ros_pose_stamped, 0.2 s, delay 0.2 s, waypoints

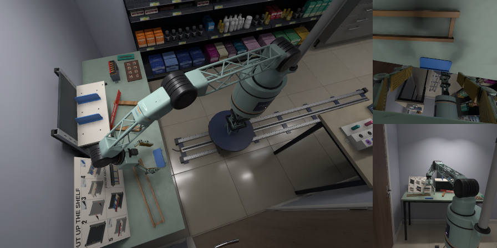R 271 -818 67, -3 64 -77, -100 -5 0, 150. Base. Camera 613 -739 1121, -43 15 -89, 29 96 2
pose: {position: {x: 0.2714, y: -0.8180, z: 0.0674}, orientation: {x: -0.682, y: 0.648, z: 0.246, w: 0.234}}
gripper: {position: 0.1501}
base: {forward: 0.0000, left: 0.0000, turn_left: 0.000}

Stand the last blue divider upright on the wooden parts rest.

pose: {position: {x: 0.2704, y: -0.7864, z: 0.0294}, orientation: {x: -0.681, y: 0.650, z: 0.243, w: 0.236}}
base: {forward: 0.0000, left: 0.0001, turn_left: 0.000}
